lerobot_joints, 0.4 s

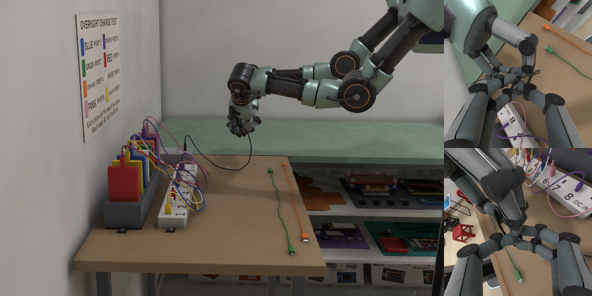R joints 36 -8 50 40 -86 27, 588 2 1004, -3 72 -70, 90 -29 -34, 0, tips 0 -9 129, 12 10 130, -12 4 129. L joints 28 -9 70 30 -87 -35, 594 17 1026, 13 -63 -77, -73 47 -50, 0, tips 0 5 144, 12 -11 146, -12 2 143. Torso joints 908. Base. Camera 301 1529 1398, 22 -94 -27, -97 -23 1
{"right_j1.pos": 35.9, "right_j2.pos": -7.5, "right_j3.pos": 50.3, "right_j4.pos": 39.9, "right_j5.pos": -85.9, "right_j6.pos": 27.1, "right_grip.pos": 0, "right_thumb_x.pos": 0.0, "right_thumb_y.pos": -8.9, "right_thumb_z.pos": 128.8, "right_index_x.pos": 11.5, "right_index_y.pos": 9.9, "right_index_z.pos": 130.5, "right_middle_x.pos": -11.5, "right_middle_y.pos": 4.0, "right_middle_z.pos": 128.8, "left_j1.pos": 27.8, "left_j2.pos": -9.3, "left_j3.pos": 70.3, "left_j4.pos": 29.9, "left_j5.pos": -86.9, "left_j6.pos": -35.3, "left_grip.pos": 0, "left_thumb_x.pos": 0.0, "left_thumb_y.pos": 4.8, "left_thumb_z.pos": 143.7, "left_index_x.pos": 11.5, "left_index_y.pos": -11.3, "left_index_z.pos": 146.4, "left_middle_x.pos": -11.5, "left_middle_y.pos": 2.3, "left_middle_z.pos": 143.5, "t1.pos": 908.5, "forward.pos": 0.0, "left.pos": 0.0, "turn_left.pos": 0.0}

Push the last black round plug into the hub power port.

{"right_j1.pos": 36.0, "right_j2.pos": -7.6, "right_j3.pos": 50.3, "right_j4.pos": 39.8, "right_j5.pos": -86.0, "right_j6.pos": 27.1, "right_grip.pos": 5, "right_thumb_x.pos": 0.0, "right_thumb_y.pos": -13.5, "right_thumb_z.pos": 129.2, "right_index_x.pos": 11.5, "right_index_y.pos": 13.7, "right_index_z.pos": 130.8, "right_middle_x.pos": -11.5, "right_middle_y.pos": 8.2, "right_middle_z.pos": 129.3, "left_j1.pos": 27.9, "left_j2.pos": -9.4, "left_j3.pos": 70.0, "left_j4.pos": 29.8, "left_j5.pos": -86.7, "left_j6.pos": -35.4, "left_grip.pos": 0, "left_thumb_x.pos": 0.0, "left_thumb_y.pos": -22.4, "left_thumb_z.pos": 125.3, "left_index_x.pos": 11.5, "left_index_y.pos": 13.9, "left_index_z.pos": 133.6, "left_middle_x.pos": -11.5, "left_middle_y.pos": 18.8, "left_middle_z.pos": 133.0, "t1.pos": 908.5, "forward.pos": 0.0, "left.pos": 0.0, "turn_left.pos": 0.0}
